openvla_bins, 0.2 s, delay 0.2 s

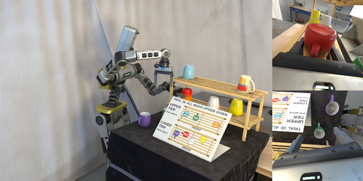R 182 -42 1809, -4 98 22, -88 -14 46, 100. L 398 36 2111, 74 35 -58, -66 19 -72, 77. Base. Camera 784, 3 -96 -29

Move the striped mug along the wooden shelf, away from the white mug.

128 128 128 128 128 128 232 151 132 115 128 122 127 126 128 128 128
